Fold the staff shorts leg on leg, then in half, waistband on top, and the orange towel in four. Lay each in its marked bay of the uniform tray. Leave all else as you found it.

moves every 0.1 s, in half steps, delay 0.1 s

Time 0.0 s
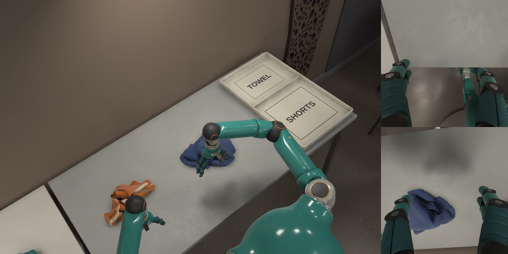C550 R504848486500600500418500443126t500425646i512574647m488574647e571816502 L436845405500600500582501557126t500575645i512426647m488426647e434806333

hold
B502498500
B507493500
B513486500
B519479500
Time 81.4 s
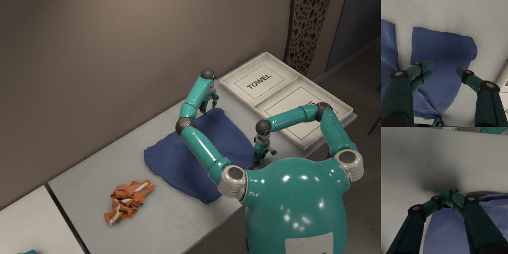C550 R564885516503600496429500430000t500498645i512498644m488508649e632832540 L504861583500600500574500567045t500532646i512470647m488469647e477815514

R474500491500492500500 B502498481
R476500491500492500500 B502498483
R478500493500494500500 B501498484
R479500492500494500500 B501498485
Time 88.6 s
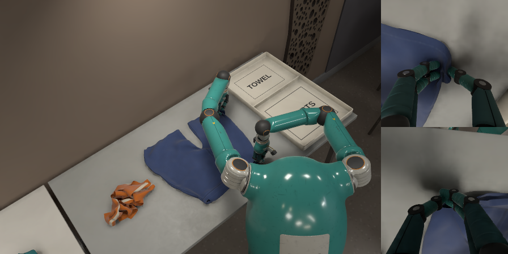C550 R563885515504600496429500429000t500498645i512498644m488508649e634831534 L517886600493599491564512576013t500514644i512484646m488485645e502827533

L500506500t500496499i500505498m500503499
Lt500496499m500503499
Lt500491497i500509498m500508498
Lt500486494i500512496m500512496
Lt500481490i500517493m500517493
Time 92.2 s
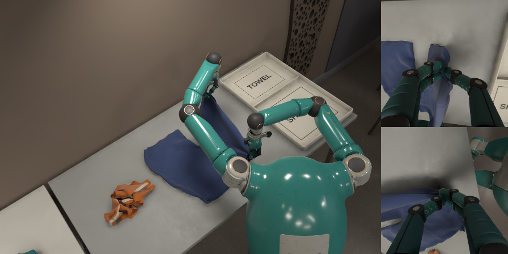C550 R550858505500600500534500406000t500498645i512498644m488508649e619811531 L501840588486599502581510558000t500507642i512491645m488490645e481802520

R500500500
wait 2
B498503500
B494508500
B489515500
B485521500
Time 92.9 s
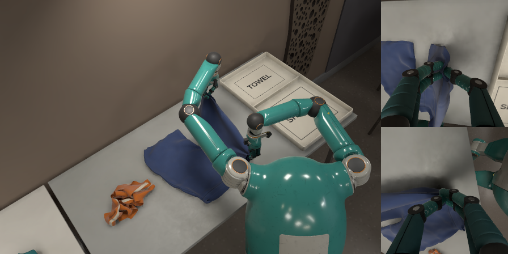C550 R547858503500600500534500406000t500498645i512498644m488508649e616811529 L498840586486599502581511558000t500507642i512491645m488490645e478802518

B481526500
B479530500
B477532500
B475534500
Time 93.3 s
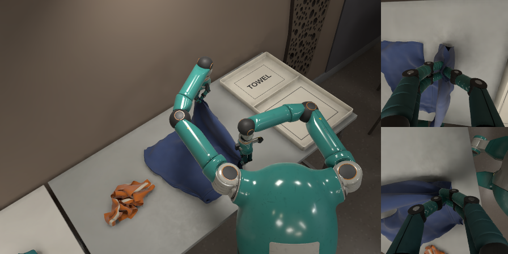C550 R534858494500600500534500406000t500498645i512498644m488508649e603811520 L485840577486599502581510558000t500507642i512491645m488490645e465802509

B475535500
B475534500
B477532500
B479528500
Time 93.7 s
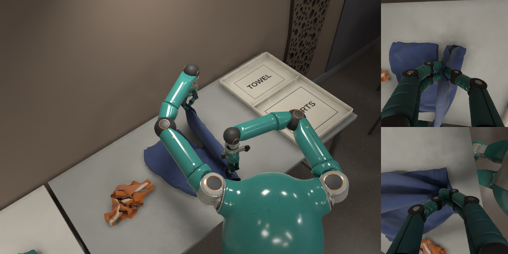C550 R521858485500600500534500406000t500498645i512498644m488508649e588811509 L472840567486599502581510558000t500507642i512491645m488490645e450802499

B483524500
B486519500
B490513500
B495507500
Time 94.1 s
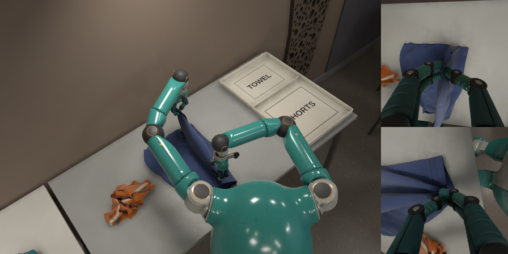C550 R510858477500600500534500406000t500498645i512498644m488508649e579811503 L461840560486599502581510558000t500507642i512491645m488490645e441802492

hold
hold
hold
hold
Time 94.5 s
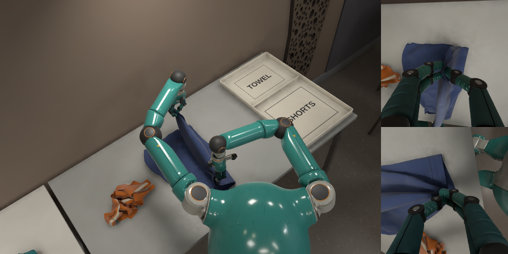C550 R510858477500600500534500406000t500498645i512498644m488508649e579811503 L461840560486599502581510558000t500507642i512491645m488490645e441802492

hold
L500500500
hold
hold
R499502498500498500500 L493504495502500499500
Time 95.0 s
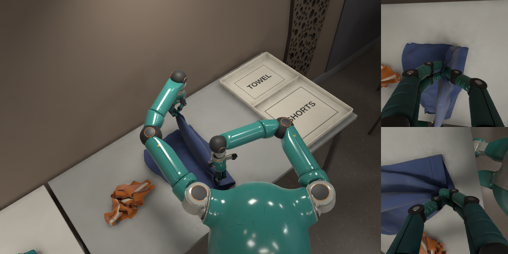C550 R510858477500600500534500406000t500498645i512498644m488508649e579811503 L461840560486599502581510558000t500507642i512491645m488490645e441802492

R496506495500492500500 L485508489503500495500
R492510494500486500500 L477514483503500492500
R491512492500482500500 L469518477505502488500
R489514491500482500500 L466520474507502486500
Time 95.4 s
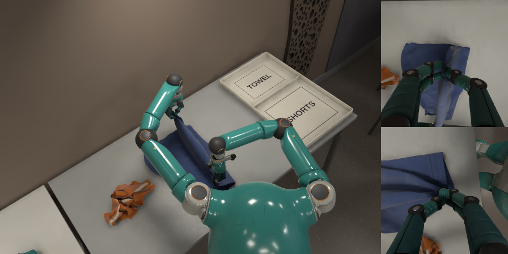C550 R509860476500600500542500409000t500498645i512498644m488508649e577812502 L456843556492600505581504558000t500507642i512491645m488490645e433804487

R489514491500482500500 L466520474505500488500
R491514492500480500500 L468522475505500488500
R491516492500480500500 L466524477507502486500
R489516491500482500500 L465526475507502486500
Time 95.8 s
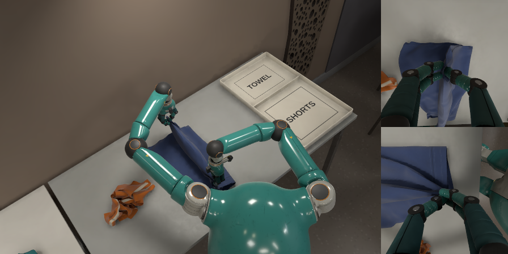C550 R506863474500600500555500416000t500498645i512498644m488508649e575814502 L449849551501600510582494557000t500507642i512491645m488490645e423806477

R489516491500482500500 L466526474505502488500
R491516492500480500500 L468526475505500488500
R491516492500480500500 L469526477507500486500
R491516492500480500500 L469528477507500486500
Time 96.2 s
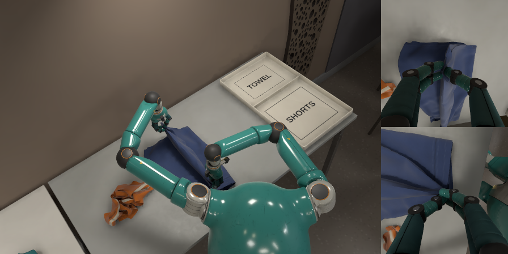C550 R504867473500600500566500425000t500498645i512498644m488508649e572817501 L443854546511598514581483556000t500507642i512491645m488490645e416807466

R491516492500480500500 L468528475504500486500
R491516492500482500500 L467530478504500486500
R491518492500482500500 L469530480505500488500
R491518492500482500500 L470530478506500489500
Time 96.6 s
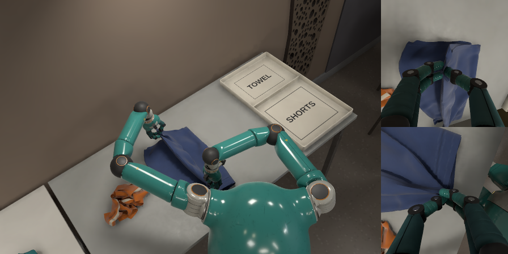C550 R502871471501600500577500437000t500498645i512498644m488508649e570819500 L435862540521596518578472555000t500507642i512491645m488490645e412807457

R491518492498482501500 L470532478507502486500
R491516492498480501500 L470532478507502486500
R492516494501480502500 L470534478505500488500
R491518492501482502500 L472534477505500490500
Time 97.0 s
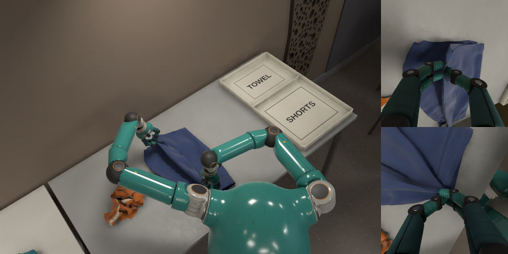C550 R500875469500600500586500449000t500498645i512498644m488508649e568821499 L429869536531593522576462553000t500507642i512491645m488490645e410805450

R491518492500482500500 L472534480505500490500
R492518494500482500500 L472534480506500492500
R492518494500482500500 L474534480505500493500
R492516494500484500500 L477532480505500493500
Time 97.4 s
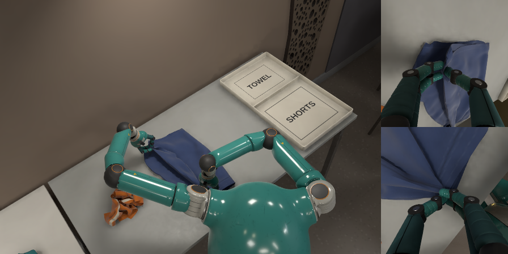C550 R498879468500600500591500459000t500498645i512498644m488508649e566823498 L424875532536590525574456552000t500507642i512491645m488490645e409804445

R495514494500486500500 L481530485503500495500
R496512495500490500500 L484524488502498496500
R496508495500492500500 L489516491503500497500
R497504497 L492510494502500499500
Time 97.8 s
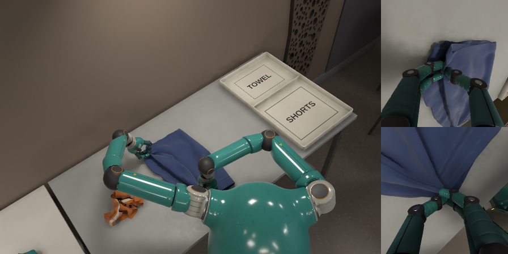C550 R497881467500600500594500467000t500498645i512498644m488508649e565825497 L421881529539588528572452551000t500507642i512491645m488490645e409804444

R499502498500498500500
hold
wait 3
L501500502
hold
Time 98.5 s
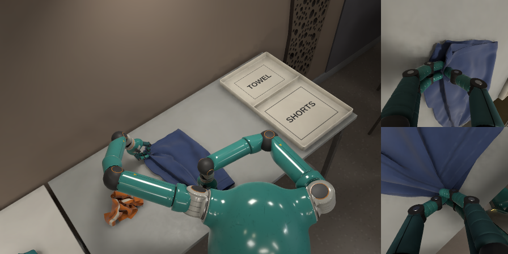C550 R497881467500600500595500468000t500498645i512498644m488508649e564825497 L421881529539588527572452551000t500507642i512491645m488490645e409805444

hold
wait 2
R500502500
L499502498
R500504500 L497504500
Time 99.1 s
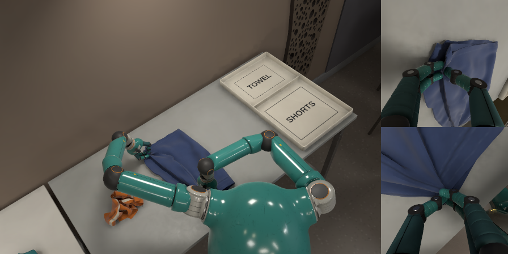C550 R497882467500600500595500468000t500498645i512498644m488508649e564825497 L421881529539588528572452551000t500507642i512491645m488490645e409805444

R499504498
R499504498 L498502501
L497502500
R500504500 L497504500
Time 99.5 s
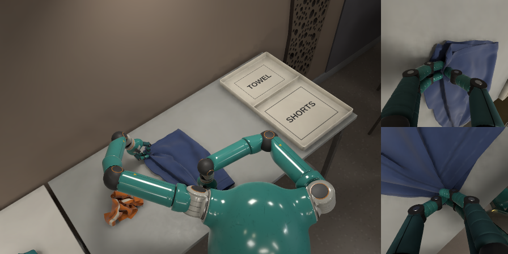C550 R497882467500600500595500468000t500498645i512498644m488508649e564825497 L420882529539588527572452551000t500507642i512491645m488490645e409805444

R499504498
R499504498 L497504500
R499504498i500486492 Lt500481489
Rt500515490i500494496m500483490 L497502500t500489494i500509496m500510496
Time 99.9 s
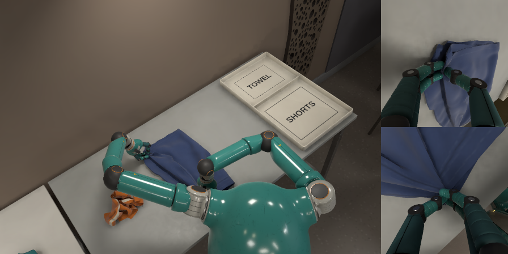C550 R496883466500600500595500468000t500498645i512498644m488508649e564826497 L420883529539588527572452551000t500507642i512491645m488490645e409805444

R500504500t500495498i500511501m500500496 L498502501t500504500i500496500m500497500
Rt500481501i500519502m500513498 Lt500515503i500487502m500488502
Rt500478501m500515498 Lt500517503i500485502m500486502
Rt500478502i500517503m500515500 Lt500515503i500487502m500487502
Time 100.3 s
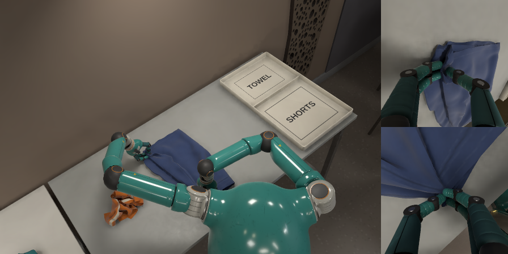C550 R496884466500600500595500468012t500485645i512512645m488516646e564826497 L420883529539588528572452551019t500518645i512483646m488482646e409805445

Rt500488500m500507500 Lt500507501i500494501m500494501
Rt500497500m500502500 Lt500502500i500498500m500498500
Ri500503500
R500492497500502500500t500503500 L495494497
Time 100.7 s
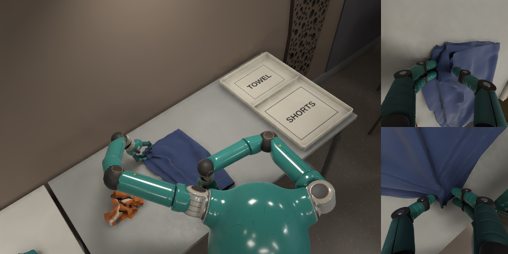C550 R496884466500600500595500468031t500474645i512521647m488523646e564826497 L420883529539588528572452551031t500525645i512477647m488477647e409805445

R499482496500506500500t500501500i500502499m500501500 L491486492498500501500t500501500i500498500m500498500
R499470496500510500500i500502500 L485474489498500504500
R499460496500514500500t500498500i500502500m500502500e497472500 L484468488497500505500t500502500m500498500
R500460497500520500500 L489468491494500508500
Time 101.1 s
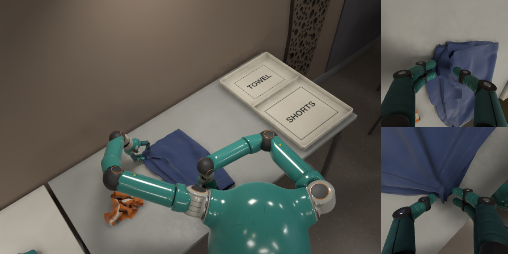C550 R496877465500600500592500461031t500475645i512523646m488524646e564822497 L417878527537589526573455552033t500526645i512475647m488475647e409803442

R502466499500528500500i500502500 L496470495492502509500i500499500m500499500
R504470502500530500500 L503472497492502509500
R507474505500530500500t500499500i500502500m500501500 L507476496492500509500i500499500m500499500
R510474505500530500500 L510478494492500512500
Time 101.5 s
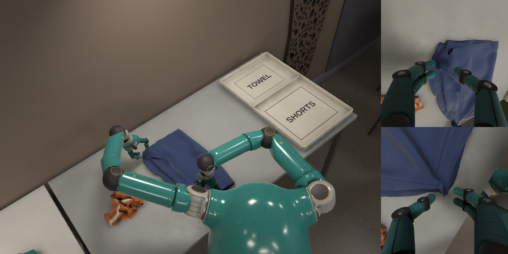C550 R497871466500600500582500443034t500474645i512525646m488525646e564819497 L417872526530593521576463554035t500527645i512475647m488475647e409802442

R511476506499530498500t500498500m500502500 L513478494492500512500t500501500i500499500
R512478508499532498500i500501500 L516480491492500509500
R514480509500532500500i500501500 L518482490492500509500
R518484511500530500500m500501500 L520486490494500511500
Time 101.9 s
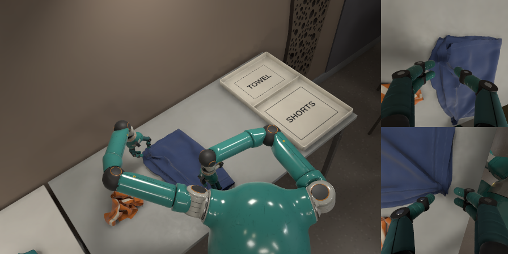C550 R500866467500600500566500425037t500472645i512526647m488527646e567816498 L420868524522596515579473556037t500527645i512474647m488474647e409801441

R519486513500530500500t500499500i500502500m500501500 L525488492494500511500m500499500
R518490514500528500500i500501500 L525490492492500509500
R516494512500524500500 L523494493494500508500
R515496511499518498500 L520498493495500507500
